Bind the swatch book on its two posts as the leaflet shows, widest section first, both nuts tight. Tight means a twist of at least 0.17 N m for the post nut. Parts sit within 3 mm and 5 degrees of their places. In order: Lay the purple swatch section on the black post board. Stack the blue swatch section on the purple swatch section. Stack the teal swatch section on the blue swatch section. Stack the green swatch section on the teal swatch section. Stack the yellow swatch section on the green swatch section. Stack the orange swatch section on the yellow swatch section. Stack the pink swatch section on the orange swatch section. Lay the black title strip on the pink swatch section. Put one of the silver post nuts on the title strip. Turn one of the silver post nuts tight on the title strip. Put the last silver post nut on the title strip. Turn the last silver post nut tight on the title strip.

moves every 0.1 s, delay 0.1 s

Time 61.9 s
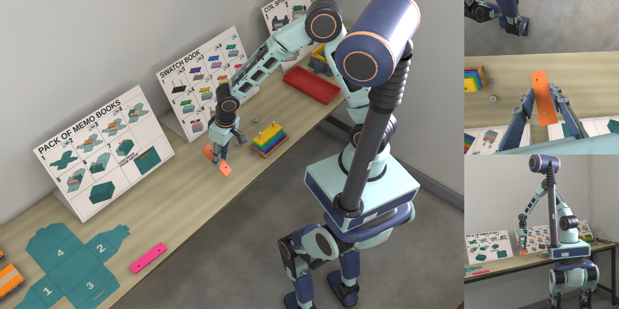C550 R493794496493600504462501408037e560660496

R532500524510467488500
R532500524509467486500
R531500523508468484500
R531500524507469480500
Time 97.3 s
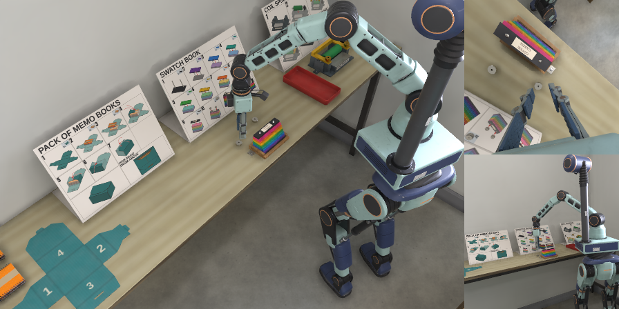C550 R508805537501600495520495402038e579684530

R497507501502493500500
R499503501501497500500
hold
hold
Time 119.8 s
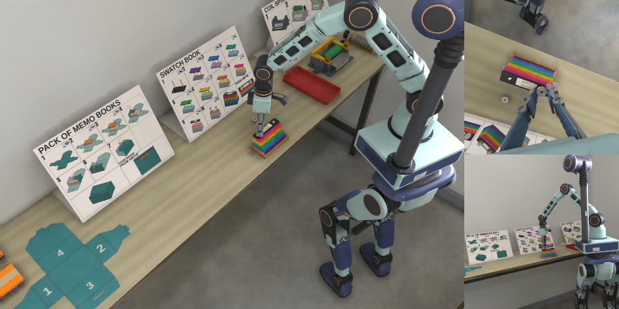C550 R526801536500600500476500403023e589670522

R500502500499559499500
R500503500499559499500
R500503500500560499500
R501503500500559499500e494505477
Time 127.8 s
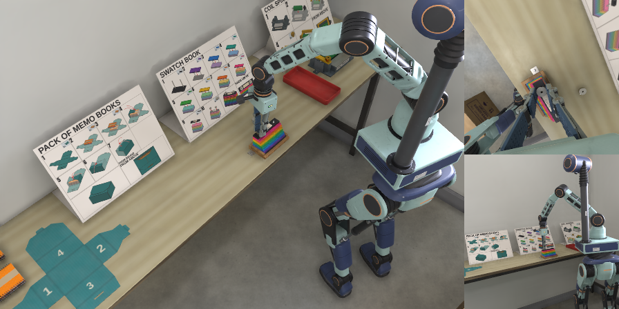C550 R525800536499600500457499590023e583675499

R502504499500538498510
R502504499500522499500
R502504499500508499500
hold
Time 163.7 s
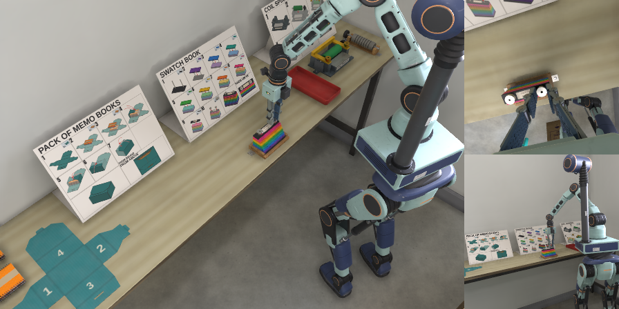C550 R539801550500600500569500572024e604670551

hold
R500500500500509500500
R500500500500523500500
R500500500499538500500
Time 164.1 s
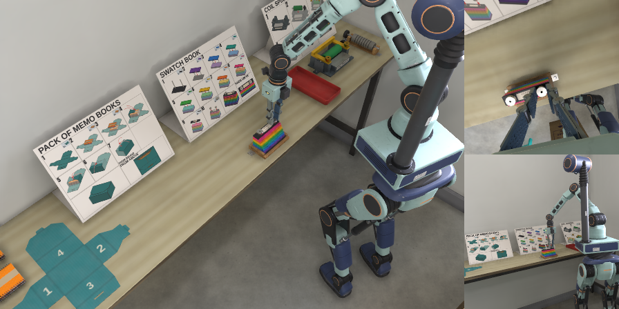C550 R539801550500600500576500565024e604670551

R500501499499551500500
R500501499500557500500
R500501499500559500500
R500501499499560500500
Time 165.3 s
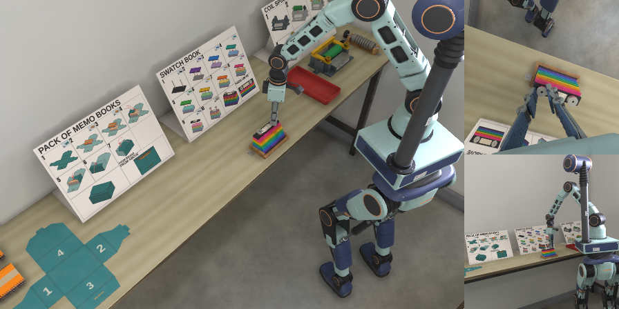C550 R540801550500600500474500403023e595666529

R500502500500559499500
R500502500500560500500
R500502500499559500500
R500503500499559500500
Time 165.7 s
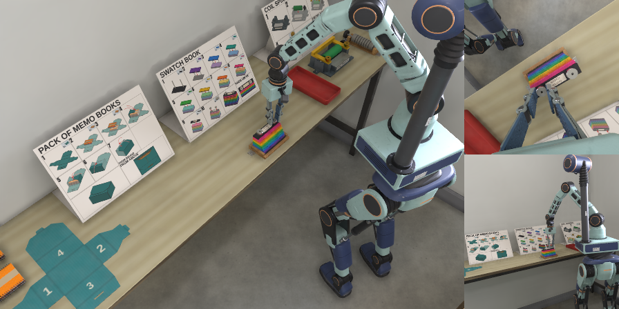C550 R539800550500600500405500469023e592667519

R501503500499560499500
R501503500500559499500
R501503500500558499500
R501503500500559499500e490509478
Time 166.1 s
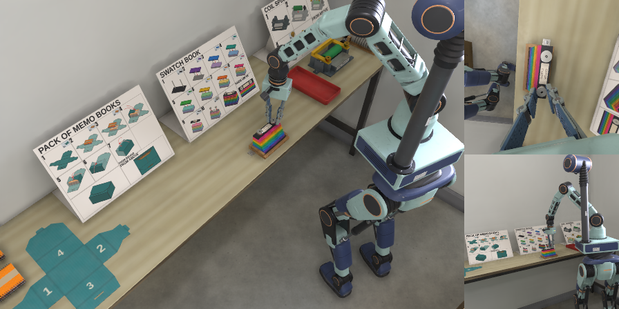C550 R539800550500600500411500545023e589668513

R502503500499560499500
R502504499499558499500
R502504499499559498500
R502504499499554498500
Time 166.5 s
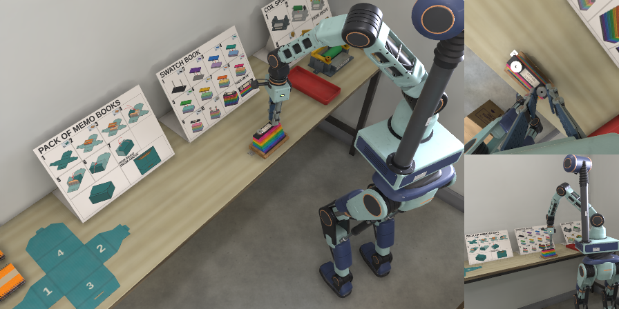C550 R539800551499600500479500598023e586671505

R502504499500546498500
R502504499500531499510
R502504499500513499500e495506493
R501503499500503499500
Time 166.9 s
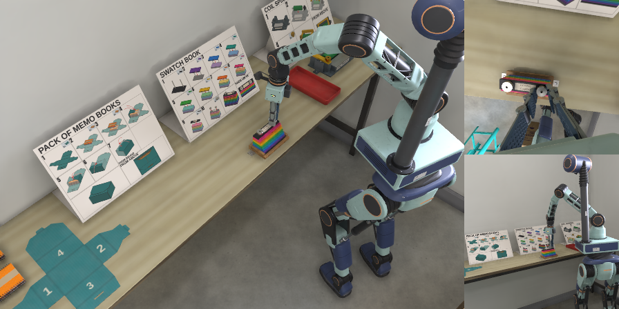C550 R539801550499600500537500593029e584674498

hold
R501501501500491500500
R501501501500477500500
R500501501500461500500
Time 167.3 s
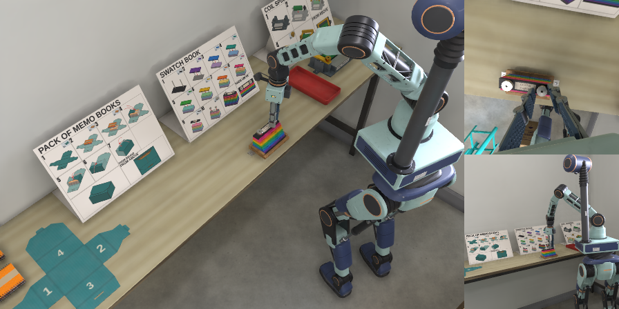C550 R539801550500600500529500596033e583675498

R499501500500448500500
R499500500500442500500
R499500499500441501500
R500500500500441501500
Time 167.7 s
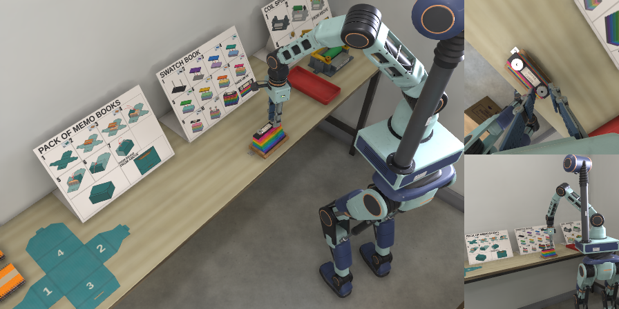C550 R539801550500600501453500588034e586671505

R499500500500442501500
R499500500500441500500
R499499500500441500500
R500499500500442500500e507496516
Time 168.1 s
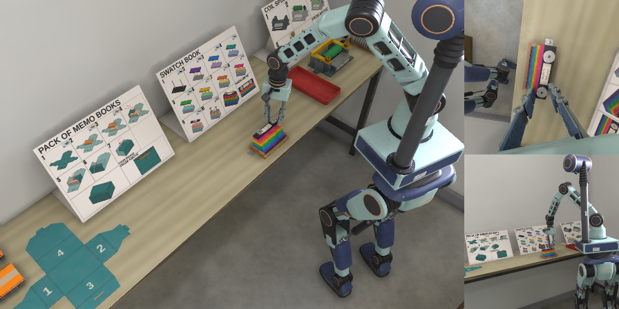C550 R539801550500600500402500520034e589668514

R500499501500441501500
R500499501500442501500
R501500501501441500500
R500500500501440500500
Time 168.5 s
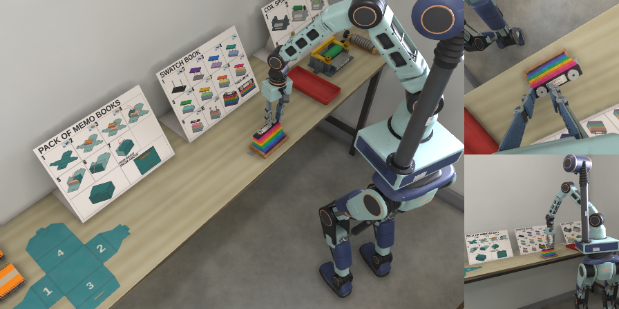C550 R540801551500600500430500429034e593666523

R500500499500440500500
R500499500500440500500
R500499501500441500500
R499500500500440501500
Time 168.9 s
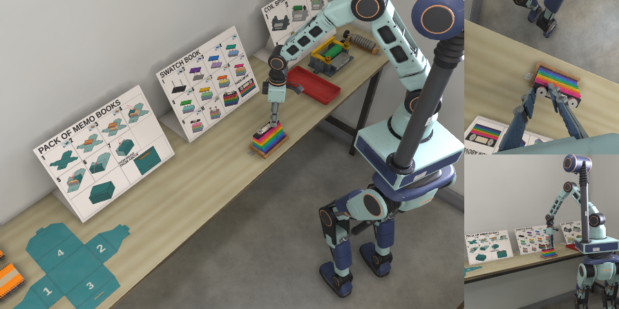C550 R540801550500600500502500400034e595666529

R500500500500442501500
R500500500501442500500e505501514
R500500500501440500500
R500500500501440500500
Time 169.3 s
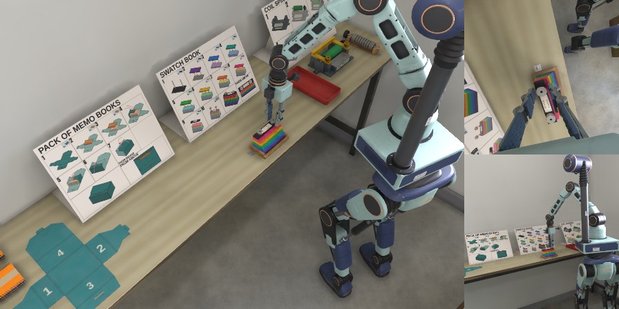C550 R539801550500600500579500438034e598666537

R501500501500441500500
R500500500500441500500
R500500500501442500500
R500500500501445501500
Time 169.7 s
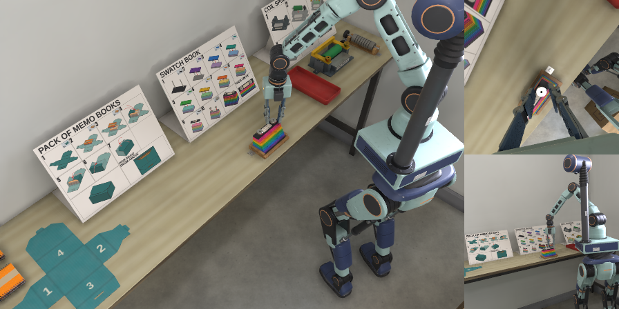C550 R539801550500600500598500522034e601668545

R500500500500454501500
R500500501500470500500
R500500500500487500500
hold
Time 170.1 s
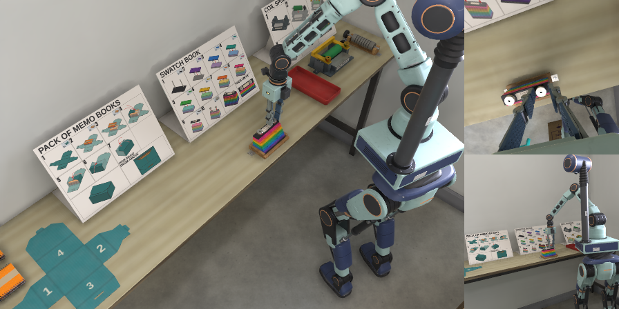C550 R539801550500600500569500572034e604670552

R500500500
hold
R500500501500500500478
hold
R500500500
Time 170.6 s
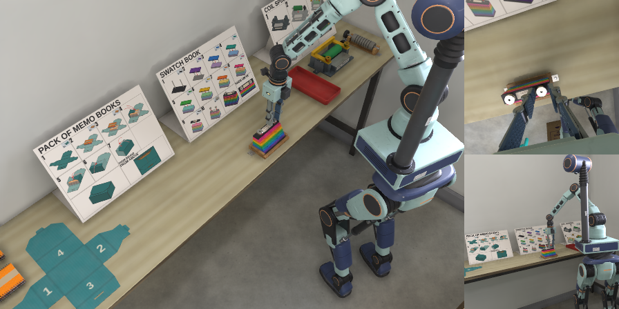C550 R540801550500600500569500573031e604670552

hold
hold
hold
R500500500500509500500
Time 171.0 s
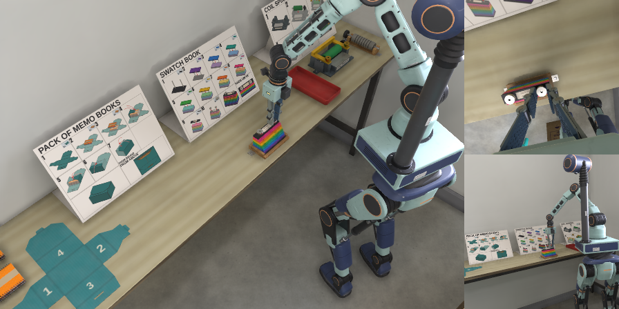C550 R540801550500600500569500573024e604670552

R500500500500523500500
R500500500499538499500e494495484
R500501499499551499500
R500501499500557500500
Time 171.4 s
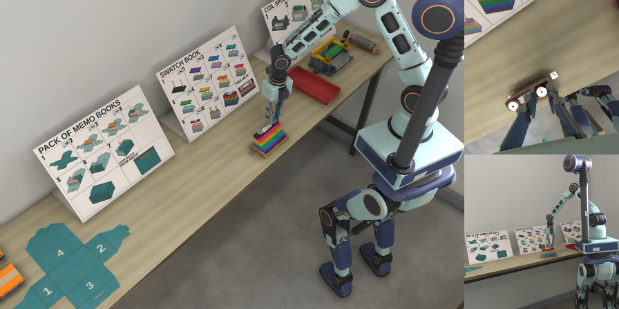C550 R540801550500600500588500547024e603669548

R500501499500559500500
R500501499499558500500
R500501499499559499500
R500501499499559499500
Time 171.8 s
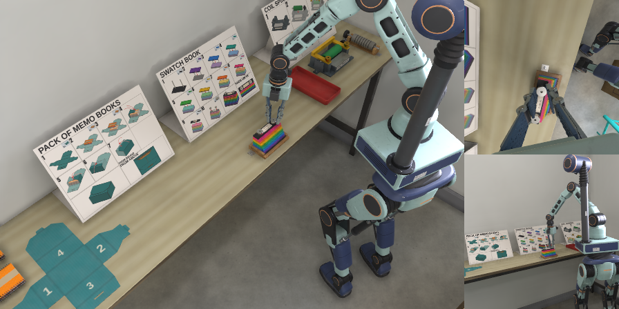C550 R540801550500600500593500462023e600667540

R500501499500558499500
R500501499500558499500
R500501499499559500500
R500502499499560500500
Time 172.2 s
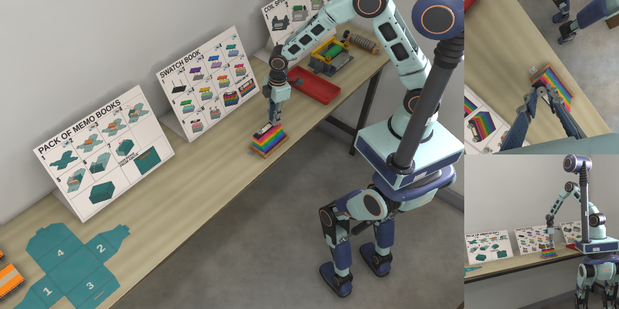C550 R540801550500600500530500404023e597666532

R500502499499558500500
R500502499499558499500
R500502500499559499500e490503480
R500502500499559499500
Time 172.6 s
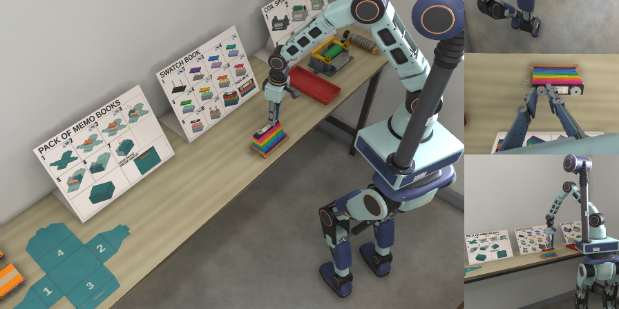C550 R539801550500600500444500417023e594666525

R500502499500559500500
R500503499500559500500
R500503499499559499500
R501503499499560499500
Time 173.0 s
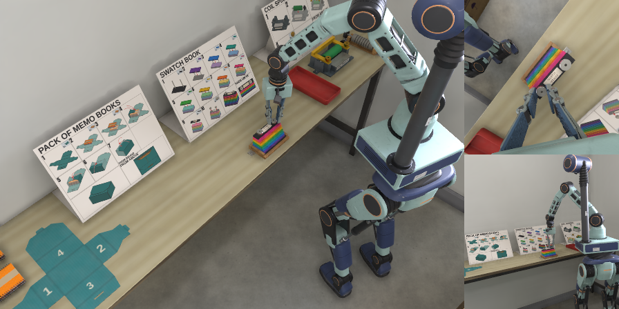C550 R539801550500600500400500490023e591667517

R501503499499559499500
R501503499500558499500
R501503499500559499500
R501504499499559499500e489511478
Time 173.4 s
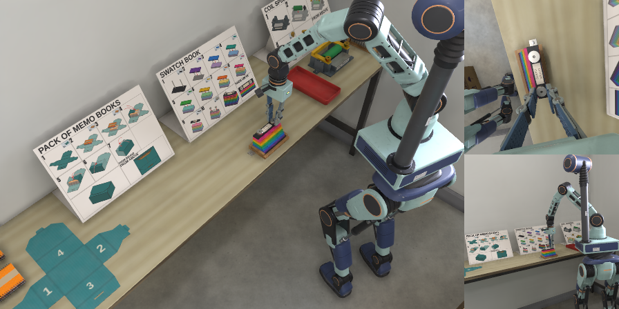C550 R539801551500600500431500572023e588669509

R501504499499558499500
R501504499500553498500
R502504499500546498500
R502504499499531499510
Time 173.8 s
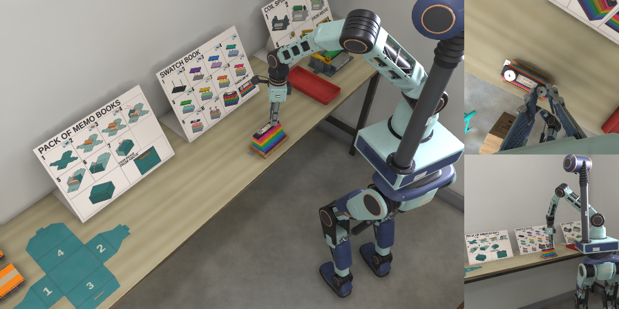C550 R539800551499600500509500600023e584674500

R502504499499514499500
hold
hold
R501502500500491500500
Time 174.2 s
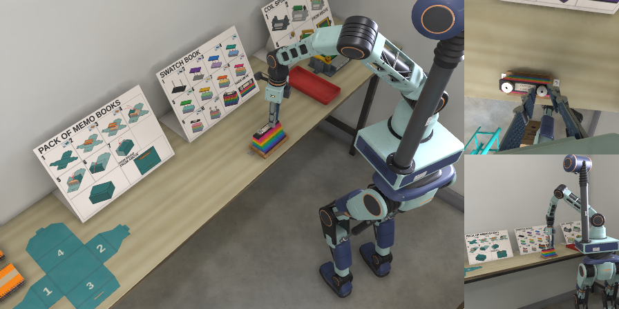C550 R539801550500600500537500593033e583675498

R501502500500477500500
R500501501500463500500
R499501501500451501500
R499501501500444501500
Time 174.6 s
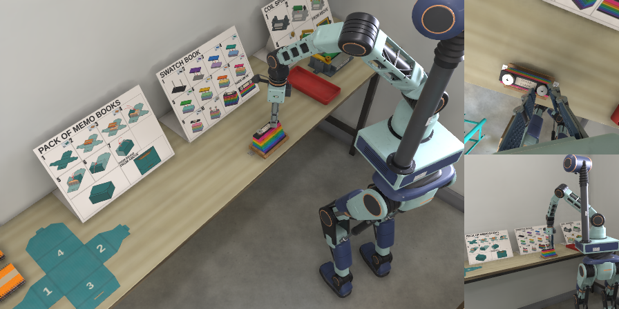C550 R540801550500600500508500600033e584674500

R500501500500442501500
R499501500500443501500
R499501499500443501500
R500500500500443500500
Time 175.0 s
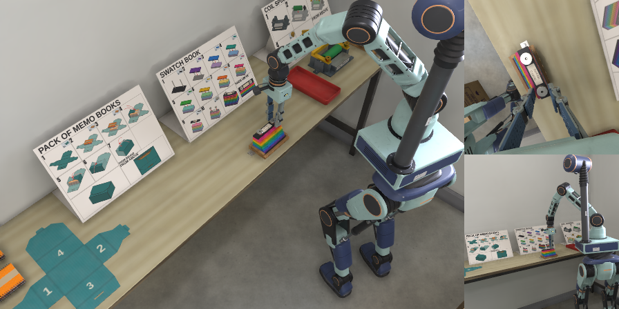C550 R539801550500600500431500572034e587670509

R500499500501443500500
R500500500501443500500e507496515
R500500501500444501500
R500500501500444501500
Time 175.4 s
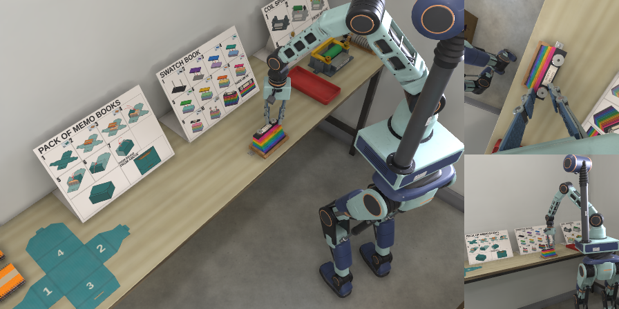C550 R539801550500600501400500495034e590668516

R500500501500444500500
R500500500500444500500
R499499500500444500500
R500499500501443500500
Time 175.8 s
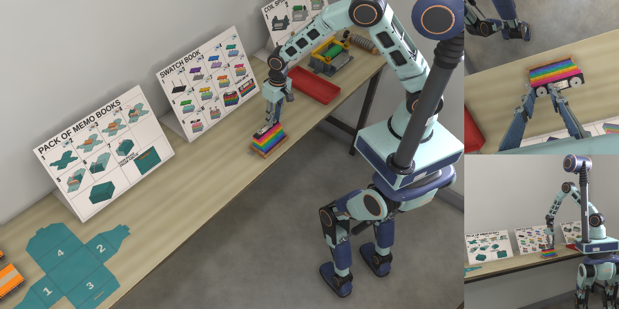C550 R539801550500600500438500422034e593666525

R500499500501443501500e506499514
R500500500500444500500
R500500500500443500500
R500500501500444500500
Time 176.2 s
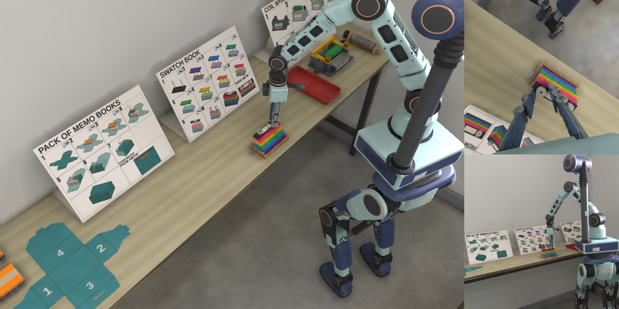C550 R539801550500600500519500402034e596666531

R500500501500444500500
R500500500500449500500
R500500500501457501500
R500500500500471501500
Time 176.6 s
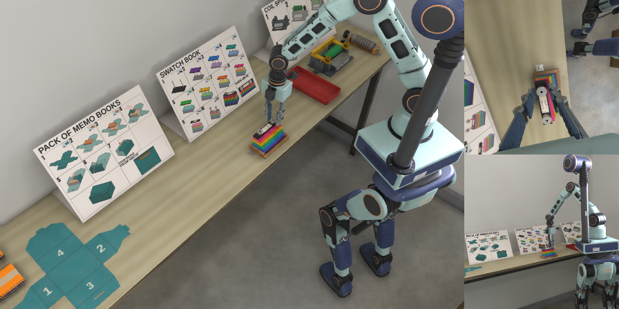C550 R539801550501600500585499447034e599667539

R500500500500487500500
hold
hold
hold
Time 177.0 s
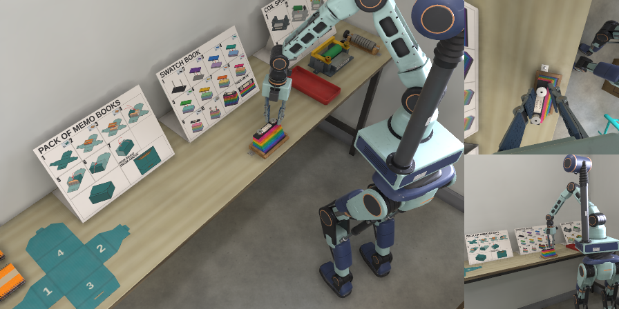C550 R539801550500600500596500471034e600667541

R500500500500500500478
hold
hold
hold
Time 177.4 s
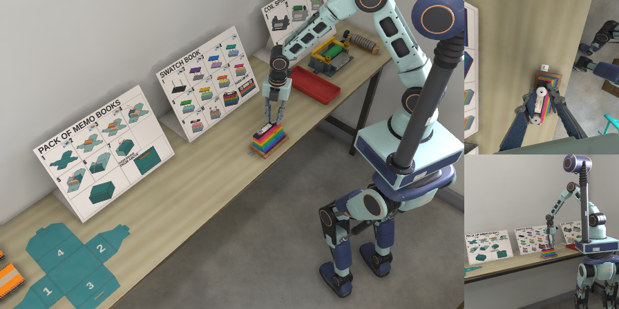C550 R539801550500600500596500471024e600667541

hold
hold
R500500500500508500500
R500500500500522500500
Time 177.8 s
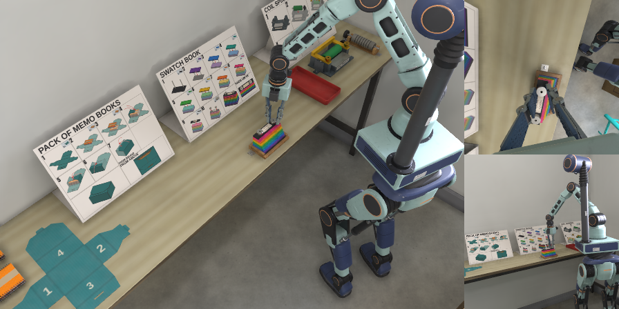C550 R539801550500600500595500469023e600667541

R500500500499537500500
R500500500499549500500
R500501499500554500500
R500501499500556499500e492498479
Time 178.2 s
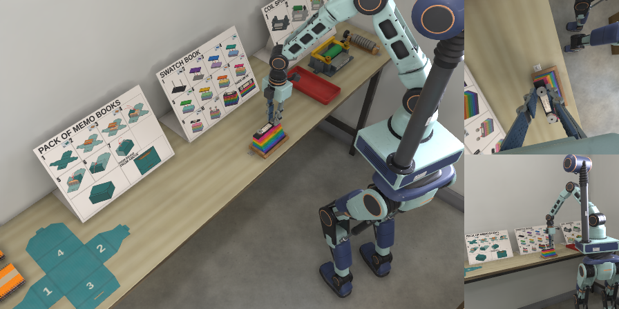C550 R539801550500600500561500421023e598667537

R500501499499556499500
R500501500499557499500
R500501500499556500500
R500501500499557500500
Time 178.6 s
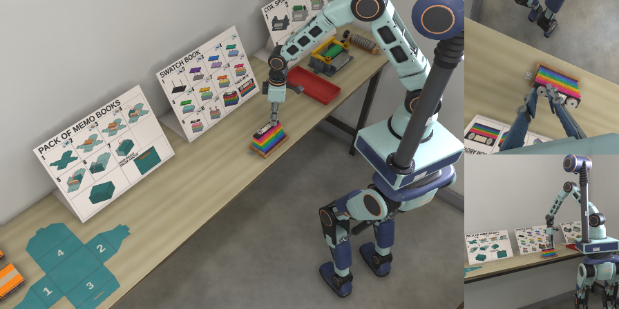C550 R539801550500600500481500402023e595666529

R500501499499557500500
R500502499499556499500
R501502499499556499500e491504480
R501502499499558499500
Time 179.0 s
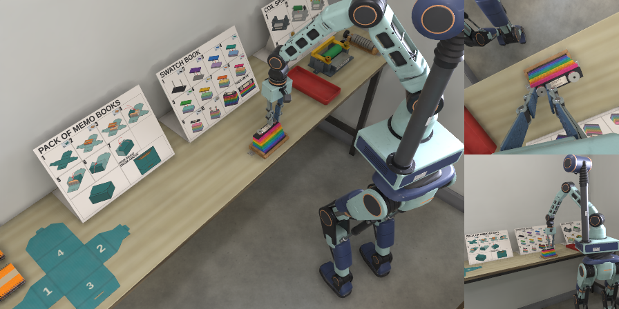C550 R539801550500600500413500450023e593667522

R501502499500556499500
R501502499500556499500
R501502499500557499500
R501503499499557499500
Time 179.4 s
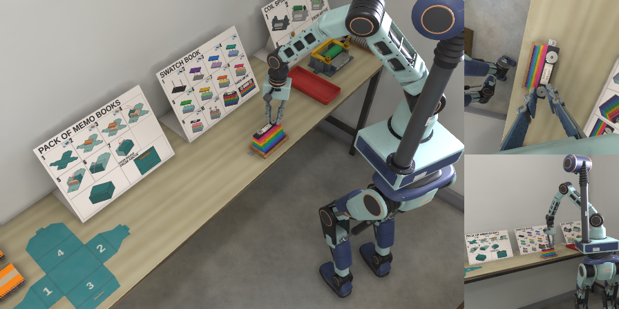C550 R539801550500600500406500533023e590668514

R501503499499551499500
R501503499500545499500
R501503499500531499500
R501503499500514500500
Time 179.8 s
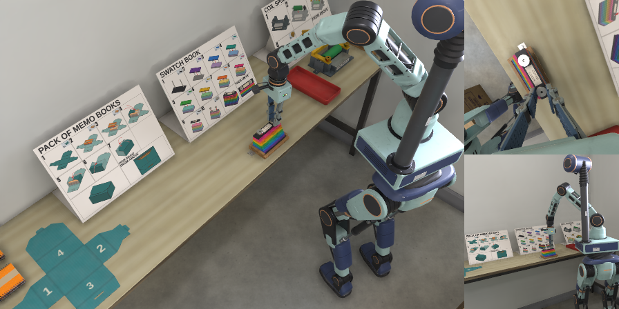C550 R539801550500600500449500586024e587670507

hold
hold
R501502500499506499500
R501502500499512499500
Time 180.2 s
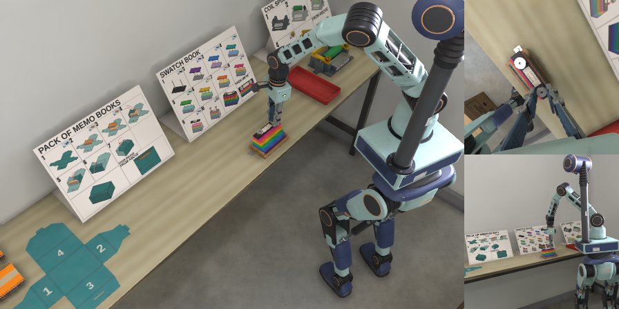C550 R539801550499600500456499590024e586671506

R501502500500514499500
R501502500500513500500
R501502500500508500500
hold
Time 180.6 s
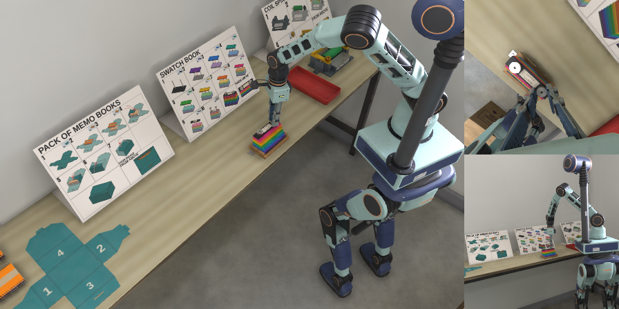C550 R539801550499600500474500596024e586672504

hold
R501502499500506499500
R501502500500511499500
R501502500500513499500
